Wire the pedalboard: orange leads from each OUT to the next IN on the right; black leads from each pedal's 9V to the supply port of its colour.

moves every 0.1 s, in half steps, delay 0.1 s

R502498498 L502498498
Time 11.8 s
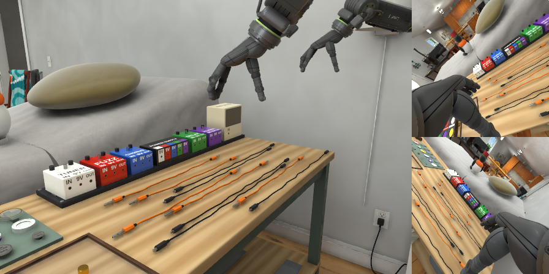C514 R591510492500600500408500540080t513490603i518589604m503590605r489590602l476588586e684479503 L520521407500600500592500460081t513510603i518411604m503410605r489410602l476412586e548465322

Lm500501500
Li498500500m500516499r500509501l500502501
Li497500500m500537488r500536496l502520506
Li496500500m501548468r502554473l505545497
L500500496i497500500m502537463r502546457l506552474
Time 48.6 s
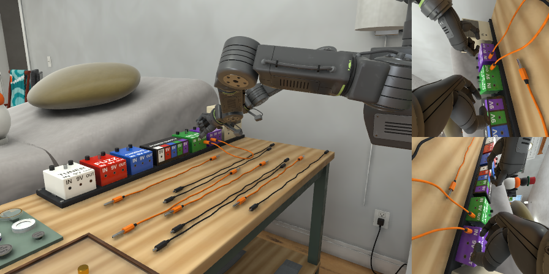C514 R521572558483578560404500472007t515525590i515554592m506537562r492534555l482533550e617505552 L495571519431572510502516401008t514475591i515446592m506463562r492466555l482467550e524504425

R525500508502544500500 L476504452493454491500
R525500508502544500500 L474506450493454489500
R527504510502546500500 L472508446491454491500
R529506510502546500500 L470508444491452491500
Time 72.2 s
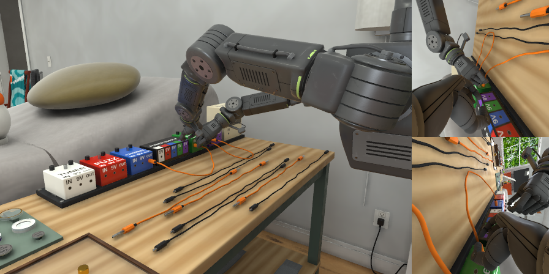C514 R497585534451580535442500418006t515526591i515553592m505536559r492533554l481534547e598530515 L484571509448576539440500420007t514475591i515447592m506463563r492467556l482467550e509500412

R505458490502514500500m500501502r500500501 L498498478527486510500
R509454487502526500500m500501502l500500501 L496494470525474508500
R511460485502536500500 L497492466520464504500
R511468483502544500500l501499502 L497494466514458499500e486504479
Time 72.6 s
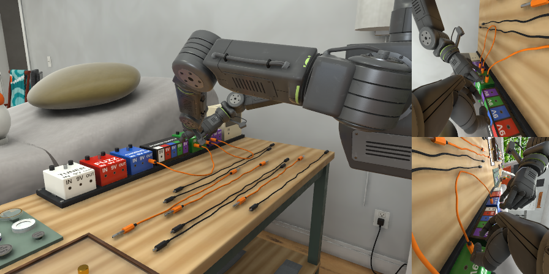C514 R497579533453579539437501422007t515525590i515554592m505536562r492533555l481534548e601525517 L484571507442568545445508417007t514475591i515447592m506463563r492467556l482467550e503503405

R511476483500548500500 L493496463510454495500e489506485
R512480481500548500500e485412493 L491500459507454492500e487512481
R514482479500548500500e496456496 L488498453505452490500e484520479
R514484477500548502500 L486498447501452490500e482524475
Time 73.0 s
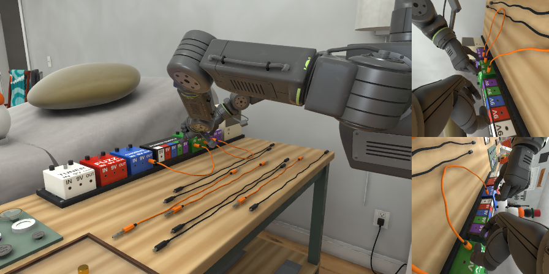C514 R500575531467579551418502443007t515525590i515554592m505536562r492533556l482533550e601510518 L482570500433567532471515406007t514475591i515447592m506463563r492467556l482467550e500504401

R516484481502550502500 L484500443499452490500e484522477
R513486483502552502500 L483500438497452490500e489510483
R515488483502552502500 L479502434497452490500e493500487
R516492479502550502500 L477504430495452490500
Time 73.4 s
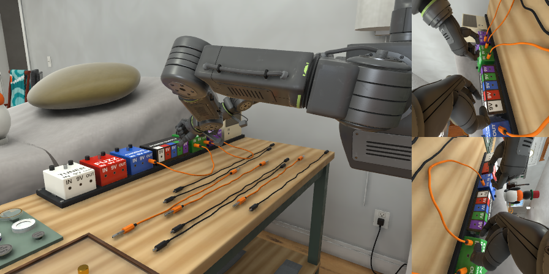C514 R503573528482579559405502468007t515525590i515554592m505536562r492533556l482533550e602510518 L479570491431571513498516401007t514475591i515447592m506463563r492467556l482467550e497506397

R518496477504550502500 L476504426493452489500
R520498475504550502500 L474504422493452489500
R520500473504550502500 L472504416493450491500
R522502474502548500500e463504483 L471506411491452491500e492494479
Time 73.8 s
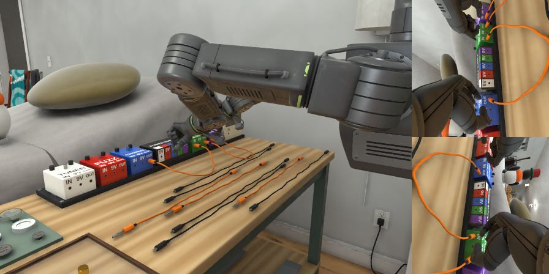C514 R506572525498578563400501496007t515525590i515554592m505536562r492533556l482533550e600513517 L475572478434575492526512404007t514475591i515447592m506463563r492467556l482467550e496505393

R524504472502548500500e457496481 L469508405491450491500e494488479
R526506472502548500500e454490476 L466510399491452491500e494482477
R528510470502550500500e448482472 L464510395492450493500e492486473
R531512468502550498500e444472468 L463512389492450495500e489494465
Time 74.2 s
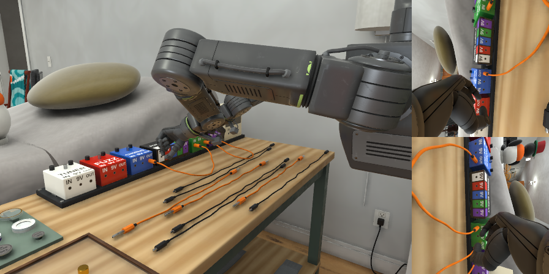C514 R510573521513577562402500520007t515525590i515554592m505536562r492533556l482533550e594513515 L471573464442577474548506413007t514475591i515447592m506463563r492467556l482467550e494504389

R531514468502550498500e439460459 L461514383492450495500e489490461
R533516468502548498500e436446449 L461516381492452495500e491484463
R530514470502544500500e434438443 L463516385494456498500e493486463
R528510476502538500500e444444443 L468512401496462500500e491494463
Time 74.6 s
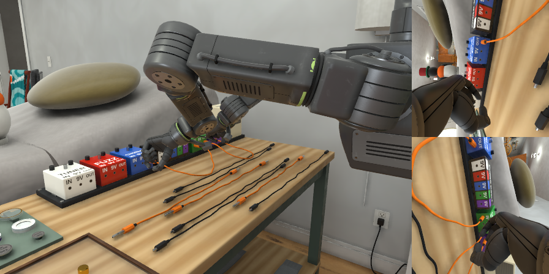C514 R516576515531577556413500549007t515525590i515554592m505536562r492533556l482533550e585507509 L464576443456577454572501431007t514475591i515447592m506463563r492467556l482467550e492502383

R521506482502528500500e457460455 L476510424498472500500e494496471
R515504487500518500500e472476468 L484506449500482500500e497494486
R509502493500510500500 L494502473500490500500
R506500498
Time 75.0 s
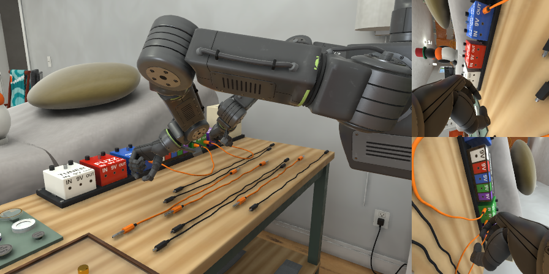C514 R519577512539576551421499562007t515525590i515554592m505536562r492533556l482533550e577499502 L460578430464577447582500443007t514475591i515447592m506463563r492467556l482467550e491500377

hold
hold
L500498500
hold
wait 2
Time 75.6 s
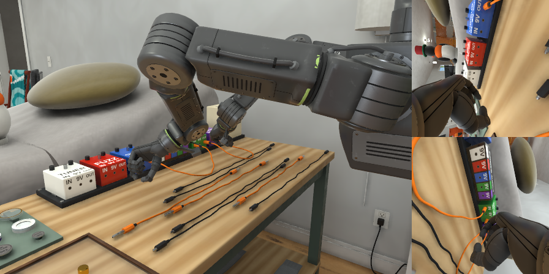C514 R519577512540577550422499563007t515525590i515554592m505536562r492533556l482533550e577498501 L460578430464577447583500444007t514475591i515447592m506463563r492467556l482467550e491499377

R502500500
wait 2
B498502500
B490511500
B479523499
B470534498
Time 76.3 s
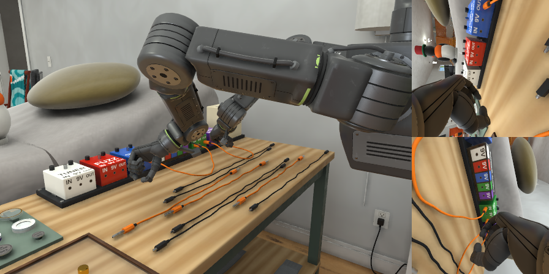C514 R519578511540577550422500563007t515525590i515554592m505536562r492533556l482533550e577498499 L460578429464577446583500444007t514475591i515447592m506463563r492467556l482467550e492499375

B466539498
B468538498
B474529498
B485517499
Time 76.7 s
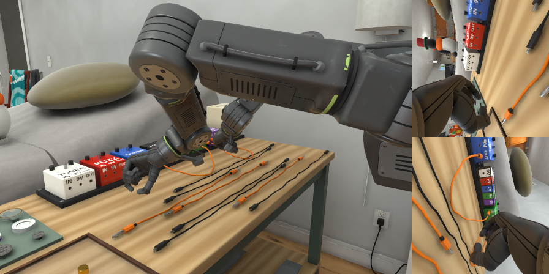C514 R522577493540576551422499563007t515525590i515554592m505536562r492533556l482533550e579498479 L462577410464577447583500444007t514475591i515447592m506463563r492467556l482467550e493499356

hold
hold
hold
hold
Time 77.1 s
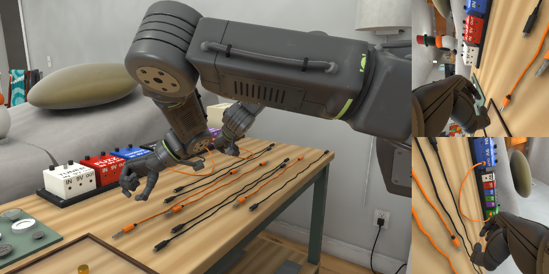C514 R522578486540577550423500563007t515525590i515554592m505536562r492533556l482533550e580499474 L462578404464577447583500443007t514475591i515447592m506463563r492467556l482467550e494500351

hold
hold
hold
hold
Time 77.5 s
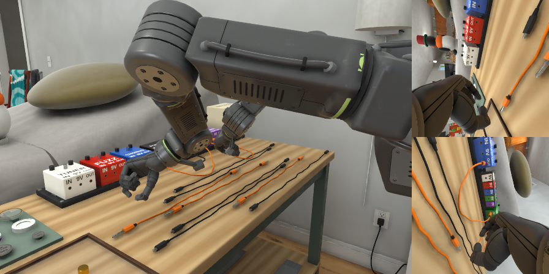C514 R522577485540576550422499563007t515525590i515554592m505536562r492533556l482533550e580498474 L462578403464577447583500444007t514475591i515447592m506463563r492467556l482467550e494499351

hold
hold
R504518502500498500500e492508495 L502518500500502500500
R506540504500494500500e490516495 L502538502500504500500
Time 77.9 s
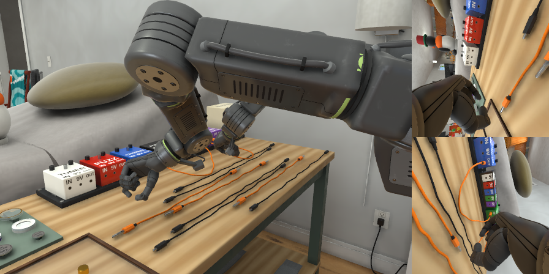C514 R522578486540577550423499563007t515525590i515554592m505536562r492533556l482533550e580498474 L462578403464577447583500444007t514475591i515447592m506463563r492467556l482467550e494499351

R508558507500492500500e488530497 L502558504500506500500
R508566507500492500500e492538501 L500564504500508502500
R508562507500492500500e492540501 L502562502
R506558502500492500500e492538499 L502558500500506500500
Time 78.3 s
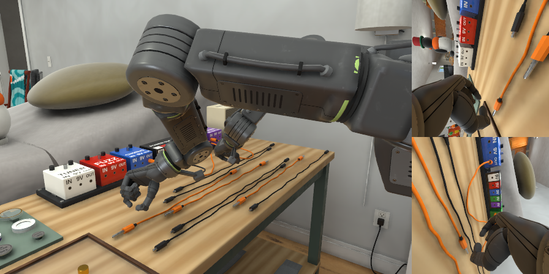C514 R523585487539576552420500561007t515525590i515554592m505536562r492533556l482533550e578502473 L462586404463577448581500441007t514475591i515447592m506463563r492467556l482467550e493504353

R504548500 L502546500500504500500
R502536498 L502536500
R502524498 L502524500
R502514500 L502514500
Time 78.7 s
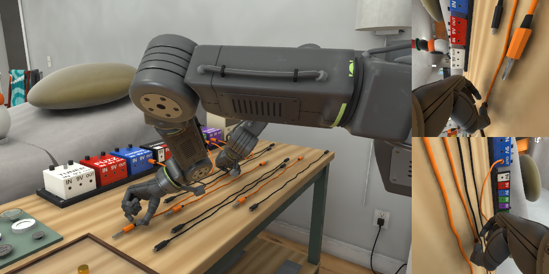C514 R523594487537576553418500558007t515525590i515554592m505536562r492533556l482533550e577507473 L462594404461577449579500439007t514475591i515447592m506463563r492467556l482467550e493510355

hold
L502502498
hold
hold
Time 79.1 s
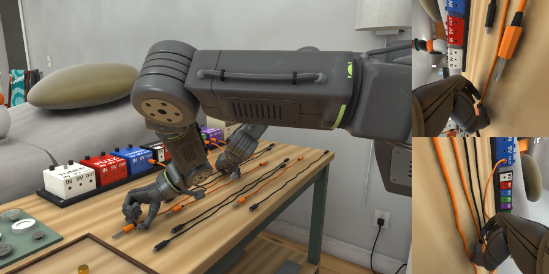C514 R523596487537576553418500558007t515525590i515554592m505536562r492533556l482533550e577509473 L462596404461577449579500439007t514475590i515447591m506463563r492467556l482467550e493511356

R500500500i500499500 Lt501500500
Rt500502500i500497500 Lt500498500i500503500
Rt500504500i500495500 Lt500496500i500505500
R500500500
Ri501495500 Li500505500
Rt500502500i501495500 Lt500498500i500505500
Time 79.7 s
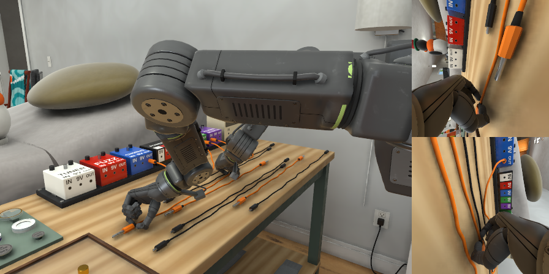C514 R523596487537576553418500558003t515528590i515551592m505536562r492533556l482533550e576509473 L462596404461577449579500439003t514472590i515450592m506463563r492467556l482467550e493511355

Rt500502500i501495500 Lt500498500
Rt500502500i501494499 Lt500497500i500505500
Rt500503500i501494499 Lt500496500
Rt500503500 Lt501498499i501503499m500500499r500500499
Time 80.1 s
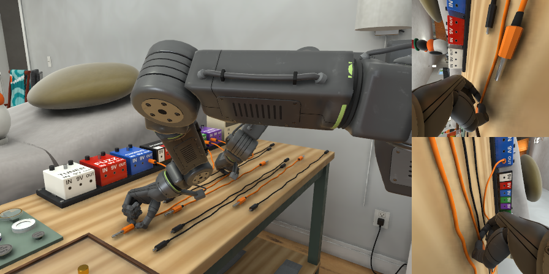C514 R523596487537576553418500558000t515530590i516547592m505536562r492533556l482533550e576509473 L462596404461577449579500439000t514470591i515453592m506463563r492467556l482467550e493511355

Rt500501499i500497499 Lt501496497i501505497m500500497r500500498l501500498
Rt501504498i501495497m500500497r500500498l500500498 Lt501496497r500500497
Rl501500498 Lm500500497
Rr500500497 Lm500500497r500500497l500500498
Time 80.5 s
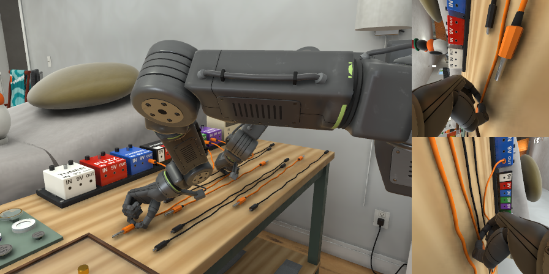C514 R523596487537576553418500558000t515531591i516546592m505536562r492533556l482533550e576509473 L462596404461577449579500439000t515470590i516454592m506463561r492467555l482467549e493511355

R502496500t500504498m500500497l501500498 L502494498l500500498
R502486498r500500497l500500498 L502486498m500500497r500500498
R502462498m500500497l500500498 L502460500r500500498l500500498
R502432498m500500497r500500498l500500498 L502432500t501497499i501504499m500500498r500499498l500499498
